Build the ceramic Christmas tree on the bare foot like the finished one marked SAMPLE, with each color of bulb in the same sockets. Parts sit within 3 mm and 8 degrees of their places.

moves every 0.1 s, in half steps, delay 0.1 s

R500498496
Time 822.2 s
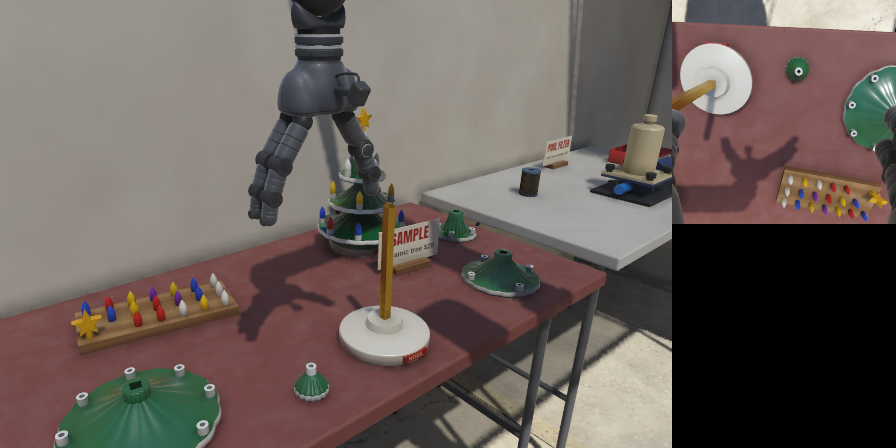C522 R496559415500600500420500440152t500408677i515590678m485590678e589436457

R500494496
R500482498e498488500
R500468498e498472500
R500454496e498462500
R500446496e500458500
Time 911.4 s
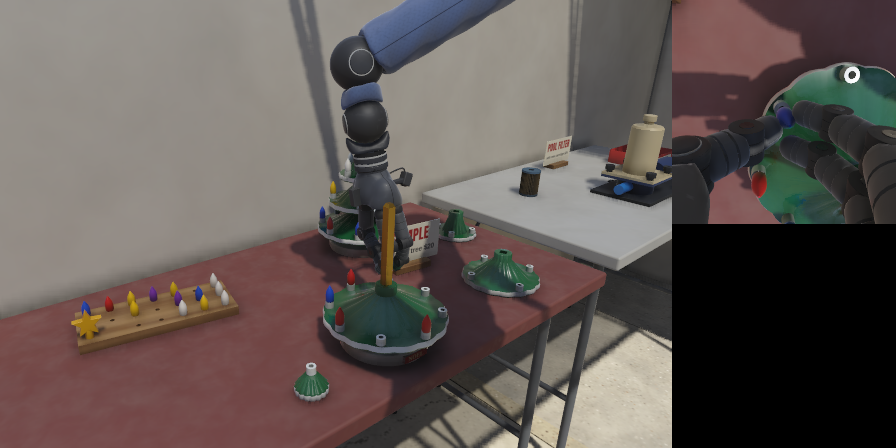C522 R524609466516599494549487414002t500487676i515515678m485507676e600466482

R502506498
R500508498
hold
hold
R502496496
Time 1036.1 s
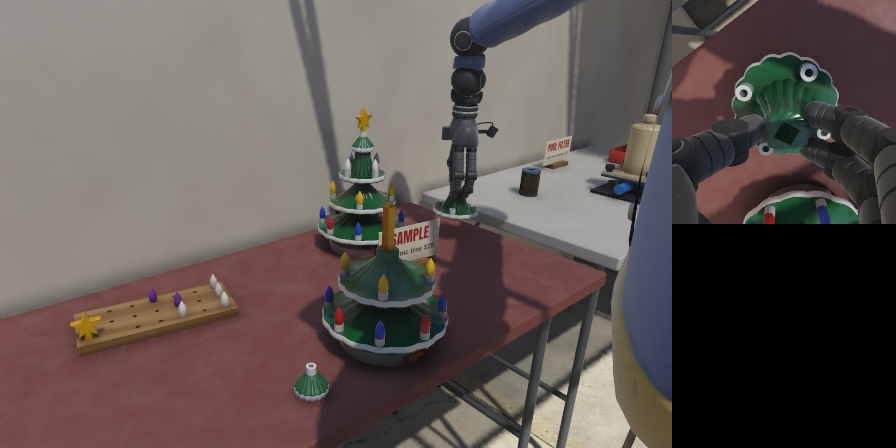C522 R576598555499600500501500400027t500475676i515525677m485524678e645462485

R464430418498510498500
R461440413498510500500
R461446411498512500500
R459452407498512500500
R457454405496512500500
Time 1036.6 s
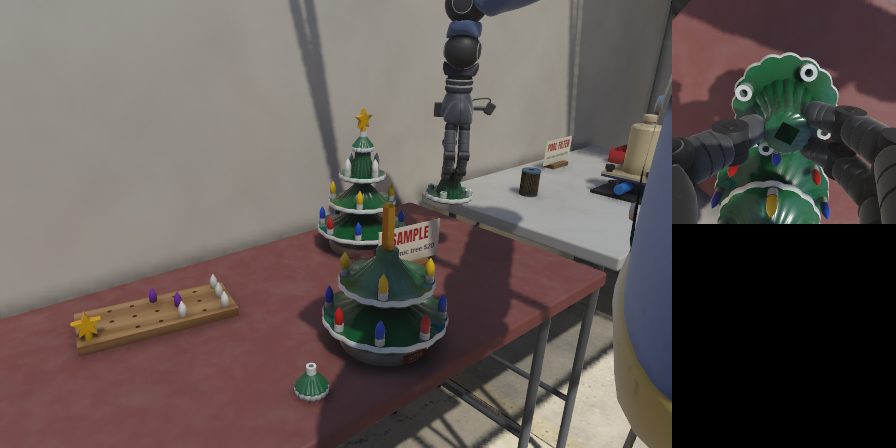C522 R566583533500600501491501400027t500475676i515525677m485524678e654459482

R457456403496512498500e494488500
R457458403498514498500
R455458403498514500500
R457458405498512500500
R457458405498512500500
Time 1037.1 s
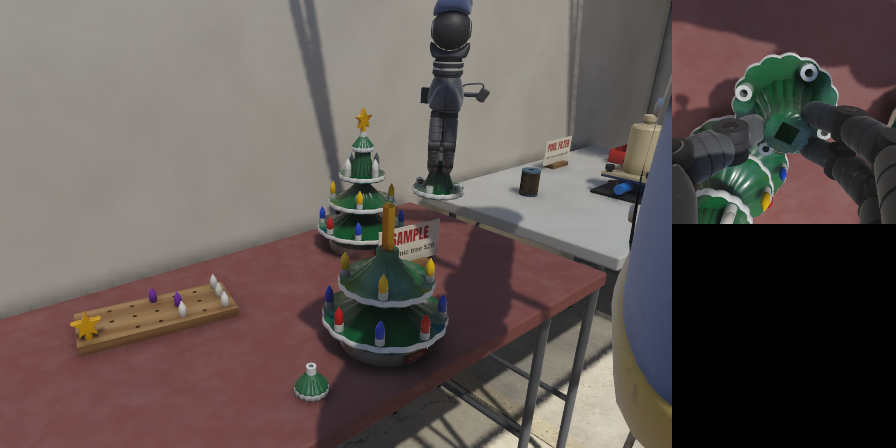C522 R554572509500600501479501402027t500475676i515525677m485524678e654457482

R457458403496512500500
R457458403496512500500e471484508
R457458403498514500500
R457458403498514500500
R457458403498512500500
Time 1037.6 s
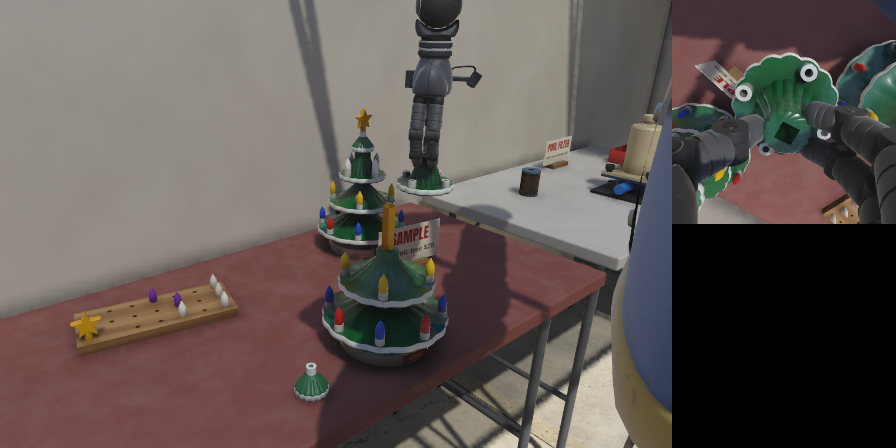C522 R544563487499600501468501405027t500475676i515525677m485524678e649454484

R457458403498512500500
R455458403498512500500e449476514
R457458403498512500500
R457458405498512500500
R459464405496512498500e432454509
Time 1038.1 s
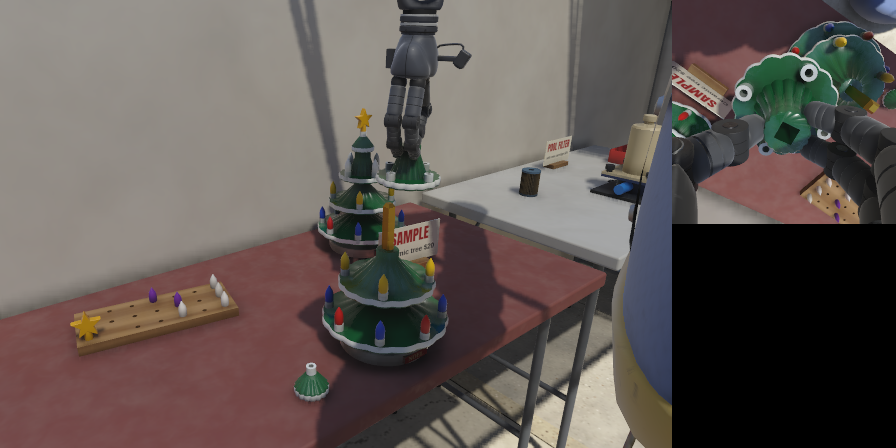C522 R531551460499600501457501410027t500475676i515525677m485524678e632448488

R459472409496512500500e424428502
R466486424498510500500e434432499
R476504442498508500500e448456498
R485518463e470486500
R495522482e488506501
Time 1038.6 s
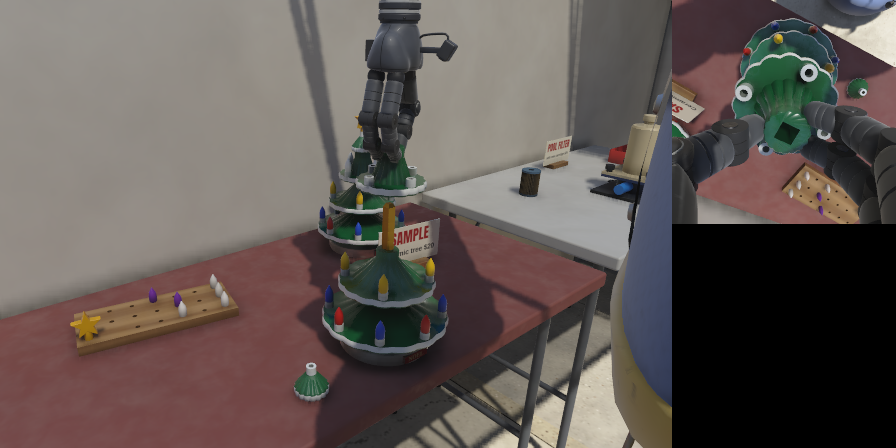C522 R523550443500600500450500414027t500475676i515525677m485524678e614433489

R499514492
hold
R500496496
R500496496
hold
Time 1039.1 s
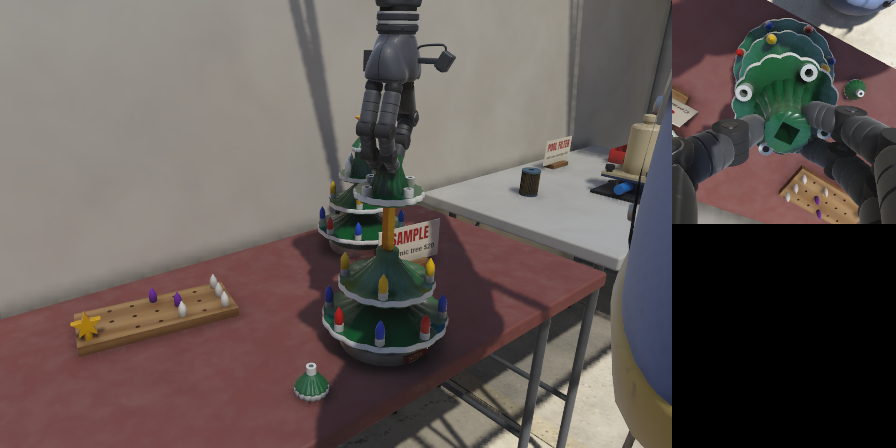C522 R522553443499600499450499414027t500475676i515525677m485524678e613434489

hold
R500498498
hold
R500498496
hold
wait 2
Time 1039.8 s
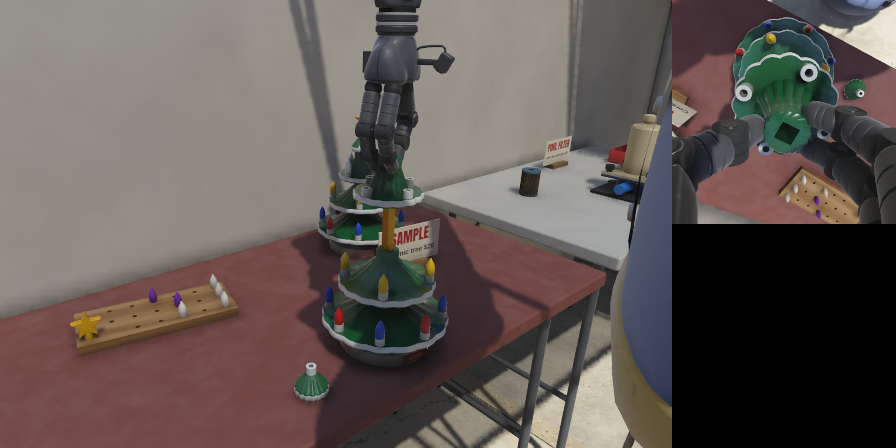C522 R522553443499600499450499414027t500475676i515525677m485524678e613434489

R502500496
R504502494502502500500
R504506494
R502508496500500500500
R502512498
R500514498
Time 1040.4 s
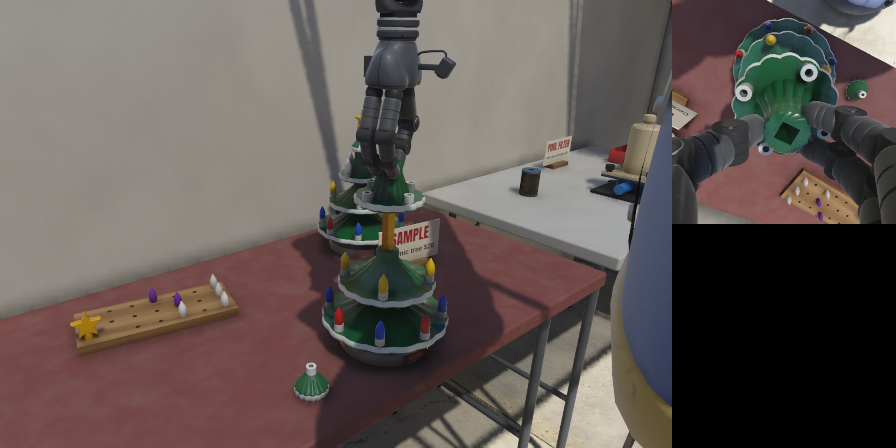C522 R523555442500600500449499414027t500475676i515525677m485524678e613436489

R500518496
R500524496
R502534496
R502540498e496520502
R502544498
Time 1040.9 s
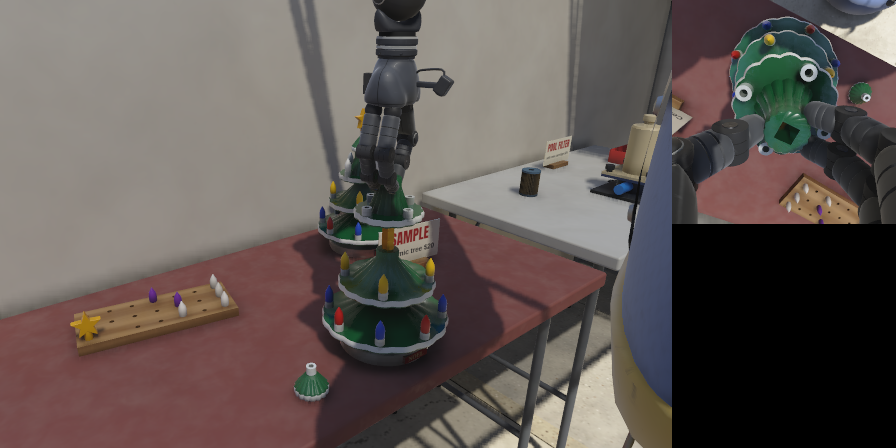C522 R523563442500600499449499414027t500475676i515525677m485524678e610440490

R500542496
R500536496
R500528498
R502518498
R500512496
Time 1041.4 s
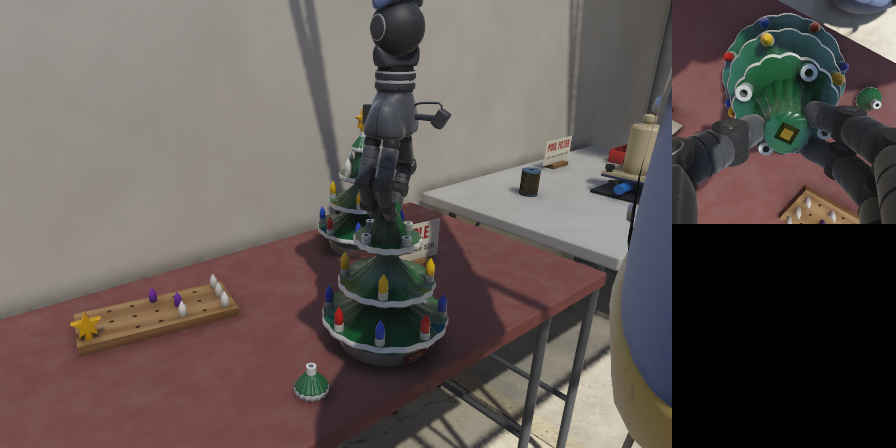C522 R523574442500600499449499414027t500475676i515525677m485524678e608445491

R500506496
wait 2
R500500496t500516495i500488497m500487496
Rt500505499i500496499m500496499
Rt500499500i500501500m500501500
Rt500498500i500502500m500502500
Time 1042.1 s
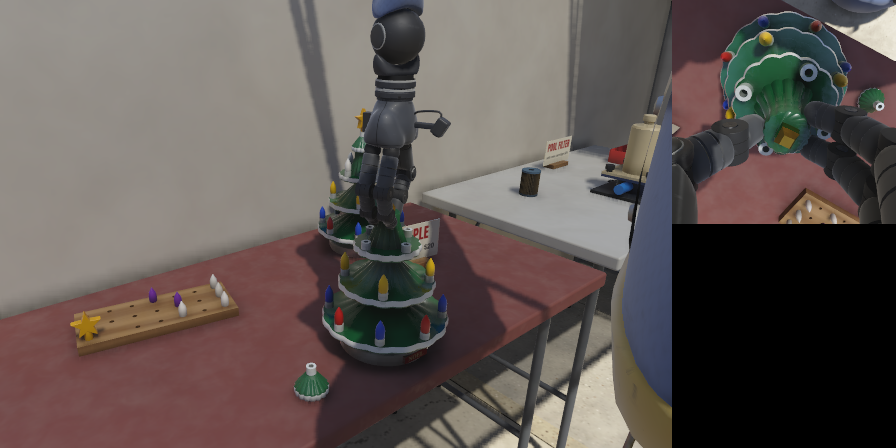C522 R523575442499600499449499414029t500473676i515525678m485525678e608445491

Rt500497500i500503500m500503500
Rt500496500i500504500m500504500
Rt500493500i500507500m500508500
Rt500495500i500505500m500506500
hold
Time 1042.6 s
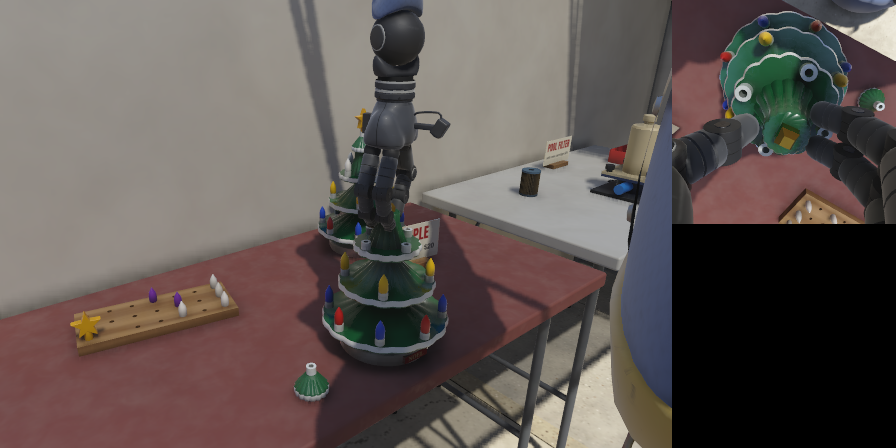C522 R523576442500600499449499414044t500466677i515532678m485532678e607446491

hold
R502492498
R502474498
R498456498t500504500i500497500m500495500e514478497
R488452499t500512500i500489500m500488500e502474496
R472462504498498498500t500512500i500489500m500488500e486480497
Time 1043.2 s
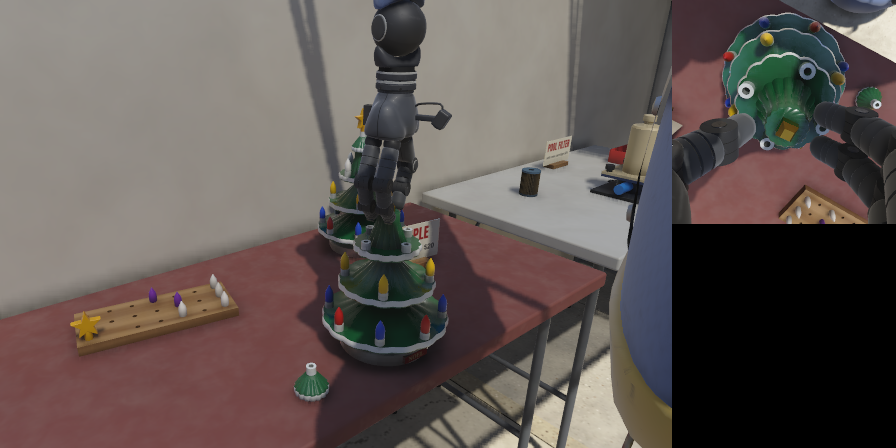C522 R522570443499600499449499414041t500468677i515531678m485531678e609442491

R449494512496498498500t500501500i500499500m500499500e462496499
R427524517496496498500t500506498i500496499m500495498e442510502
R417546522496496500500t500503500i500497500m500497500e432522501
R413552522494496500500t500506499i500496499m500495499e430526499
R415556522494496500500t500511497i500492498m500491498e428530497
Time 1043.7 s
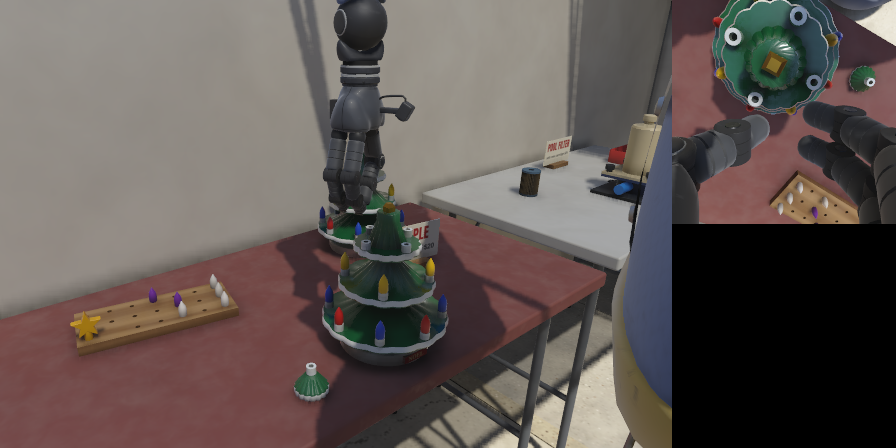C522 R506574447501600495452496412021t500478676i515522677m485521678e592443491

R415556520494496502500t500500501i500498501m500499501e425532494
R415554520496496502500t500502500i500498500m500498500
R415554520496496502500t500494502i500502501m500504501
R413554522496496502500
R413556522496496500500i500501501e421538484
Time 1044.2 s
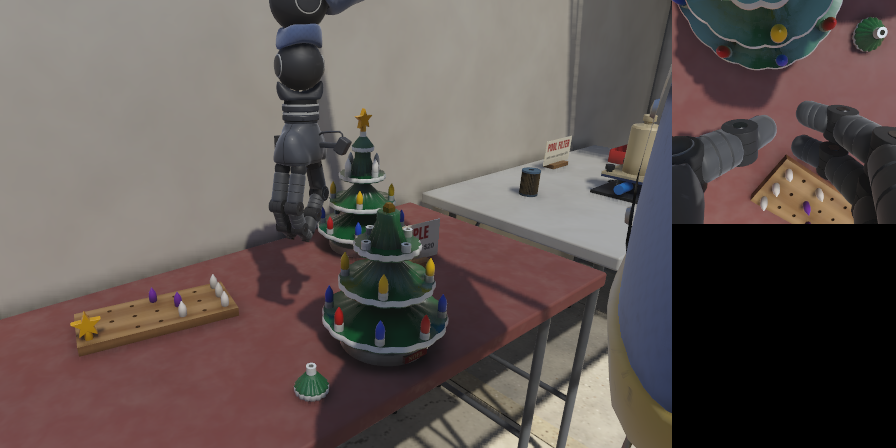C522 R483589454502599490455491411016t500481676i515519677m485518678e570452488

R413554522496494500500e416540478
R413554520496494502500e418540474
R415556520494496502500e420544472
R415554522494496502500
R421554522496496500500
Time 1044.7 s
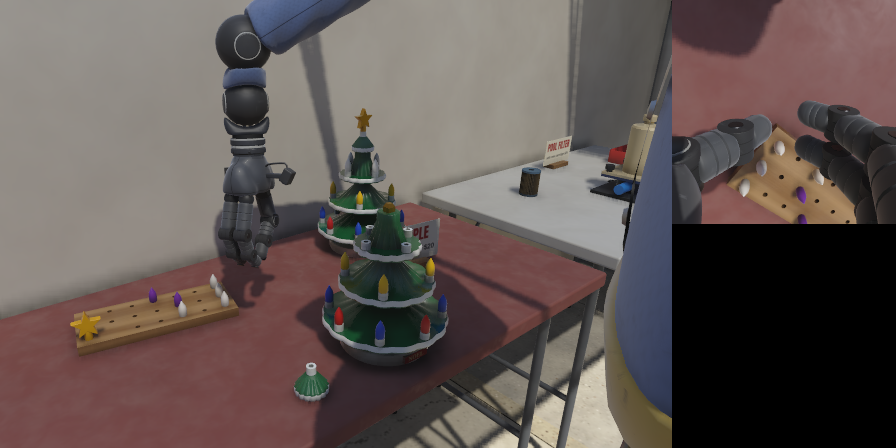C522 R460605461503599484459486410019t500479676i515520678m485520678e547462481

R427552517498496500500
R449546512
R474536506500500502500
R494518502
hold
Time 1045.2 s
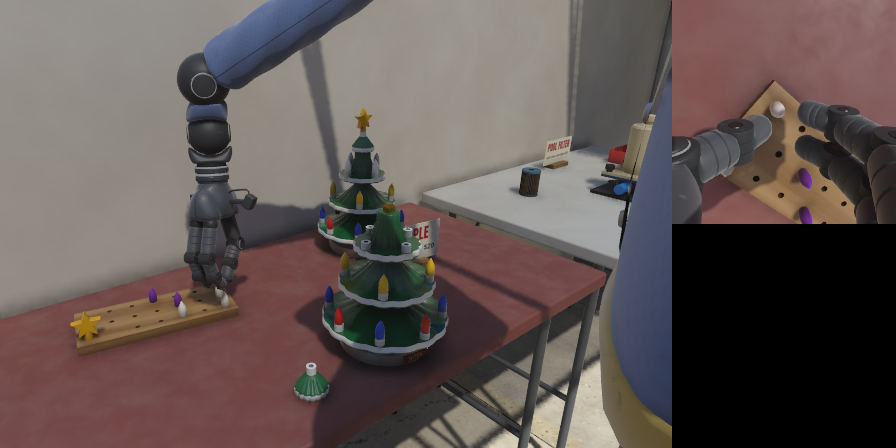C522 R446617465504598481461484409019t500479676i515520678m485520678e535471475

hold
hold
hold
R500512496
R500526498
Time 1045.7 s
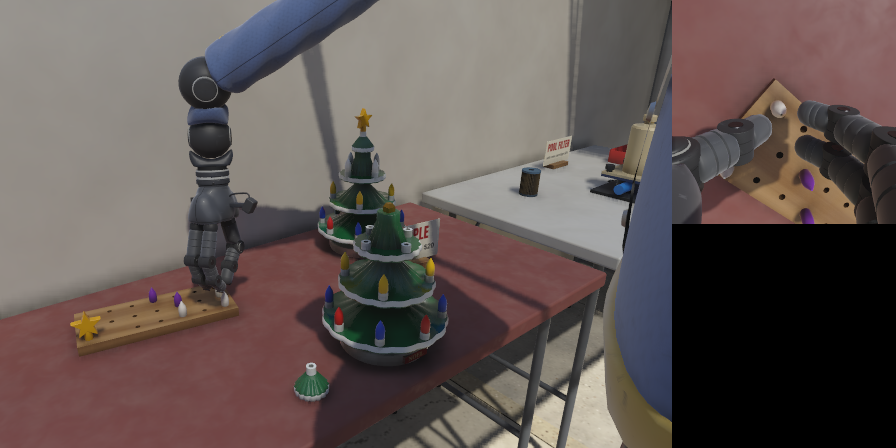C522 R446618465503598482461484409019t500479676i515520678m485520678e535472475

R502534498
R502532498t500502500i500498500m500498500e483522487
R502522496t500503499i500497499e485516489
R500508498t500502500i500498500
R500502498t500502499i500498499
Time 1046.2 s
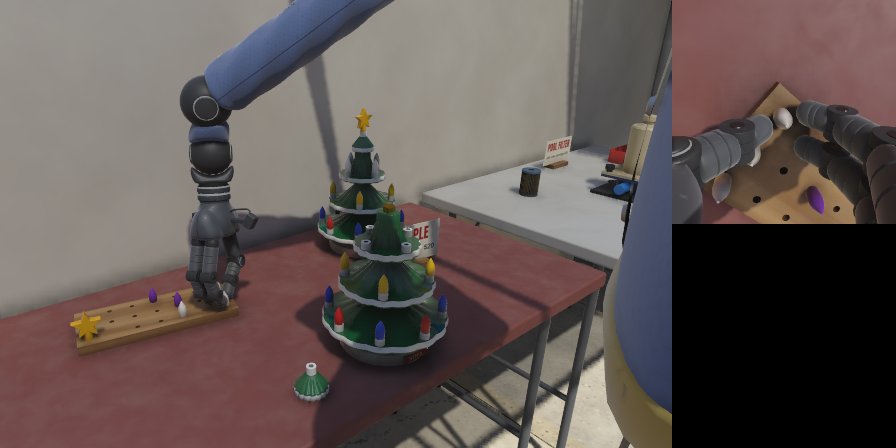C522 R446626465503598482461484409015t500481676i515518678m485519678e533476473

Rt500504499i500496499m500497499
Rt500505498i500495498m500496498
Rt500506498i500495498m500495498
Rt500504499i500497499m500497499
R502498496i500496499m500498500
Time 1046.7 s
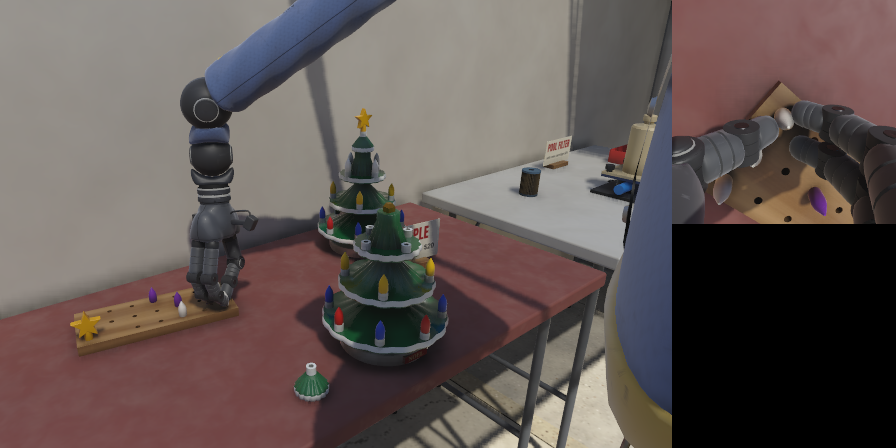C522 R446626465503598482461484409008t500485674i515515677m485515676e533476473

R502486498
R502464498t500503499m500499500
R506436496t500502499
R515414491500498500500t500500501i500498500m500501501
R535408483500496500500m500502501
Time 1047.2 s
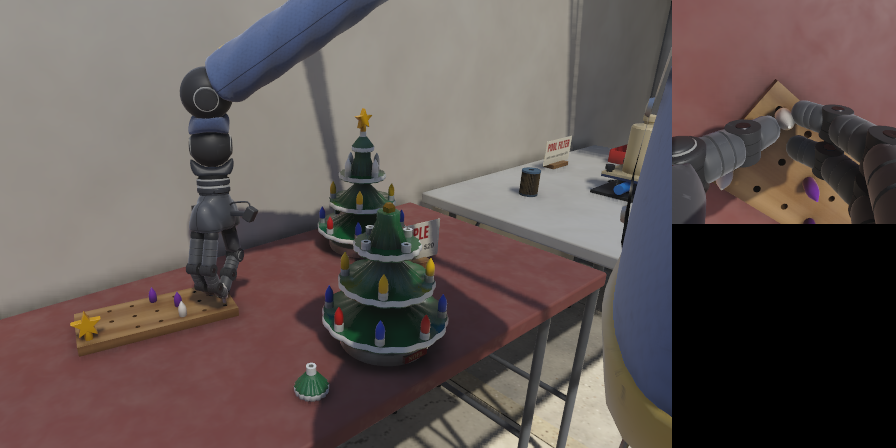C522 R447617465503598482461484409006t500485675i515515677m485513676e537469476

R552412476500494500500t500501500m500501501e550442528
R570426469500492498500t500503499i500497499e554446528
R578436464500490498500t500504498i500496498m500498499e560454528
R583444462498490498500t500505498e566466525
R586446464498490498500t500505498i500495498m500497499e570468525
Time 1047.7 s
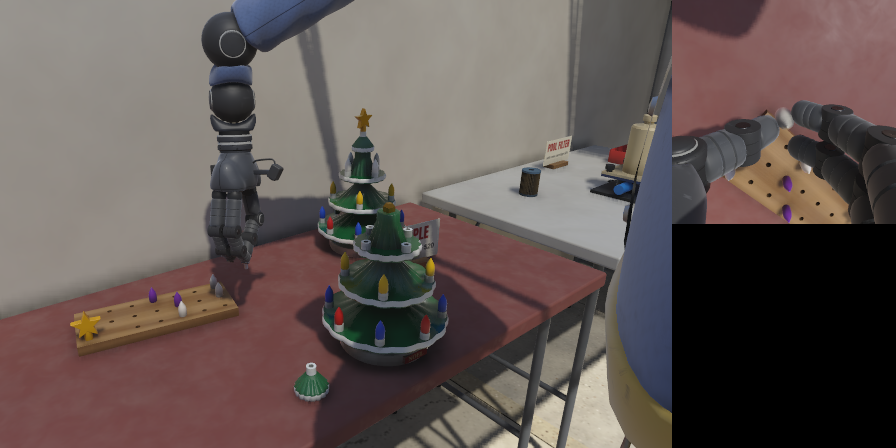C522 R463598457503599483468485407007t500485675i515515677m485514677e555455484

R588450463498490498500e566472519
R587450461500490498500t500505498i500494498e565474517
R589450461500490498500e563474513
R587450461498488498500e567474513
R587452461498488498500e567476511
